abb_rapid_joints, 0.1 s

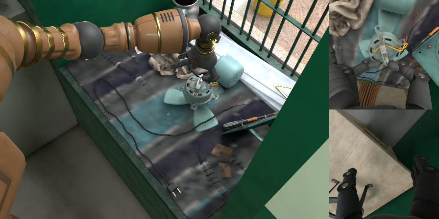R joints 26 0 89 0 -115 -90, 579 -237 276, 0 0 -100, 0 100 0, 126, tips 0 -75 145, 23 74 147, 0 74 147, -23 74 147. L joints 17 43 60 41 -85 128, 486 619 171, 0 0 -100, 85 -53 0, 13, tips 0 16 129, 23 -102 129, 0 -15 130, -23 -100 132. Torso joints 888. Camera 445 -69 1093, -6 51 -86, 99 11 0
T_ROB_R: MoveAbsJ [26.2,0.0,88.8,0.0,-115.0,-90.0], vmax, fine, tool0;
T_ROB_R: g_MoveTo 126.1;
T_ROB_R: Set_thumb [0.0,-75.3,145.1];
T_ROB_R: Set_index [23.0,73.6,146.7];
T_ROB_R: Set_middle [0.0,73.6,146.8];
T_ROB_R: Set_ring [-23.0,73.6,146.7];
T_ROB_L: MoveAbsJ [17.1,43.3,59.8,41.2,-84.7,127.6], vmax, fine, tool0;
T_ROB_L: g_MoveTo 13.5;
T_ROB_L: Set_thumb [0.0,16.3,129.1];
T_ROB_L: Set_index [23.0,-102.1,129.2];
T_ROB_L: Set_middle [0.0,-14.9,130.3];
T_ROB_L: Set_ring [-23.0,-100.0,131.6];
Set_torso [888.4];

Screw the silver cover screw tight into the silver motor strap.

T_ROB_L: MoveAbsJ [17.3,43.2,59.5,41.0,-84.7,129.4], vmax, fine, tool0;
T_ROB_L: g_MoveTo 13.1;
T_ROB_L: Set_thumb [0.0,16.2,129.1];
T_ROB_L: Set_index [23.0,-101.5,129.6];
T_ROB_L: Set_middle [0.0,-15.0,130.3];
T_ROB_L: Set_ring [-23.0,-103.0,128.4];
